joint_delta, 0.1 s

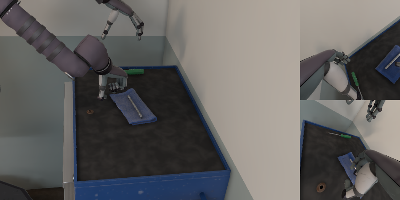R joints -45 31 -60 111 -119 -41 81, 616 -136 62, 0 0 -100, 70 71 0, 19, tips 15 17 121, 15 67 122, 6 35 80, -9 33 70, -22 32 62. L joints -4 28 32 90 -61 55 55, 674 59 204, 0 0 -100, -100 0 0, 114, tips 15 24 137, 21 -109 141, 4 -109 141, -13 -110 136, -28 -111 118. Torso joints 521. Camera 506 -1236 763, 19 82 -54, 98 -18 7

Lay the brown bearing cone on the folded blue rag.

R494446498555448466414501t500500501m500500500r500500500l500500500 L500500500500499500500500
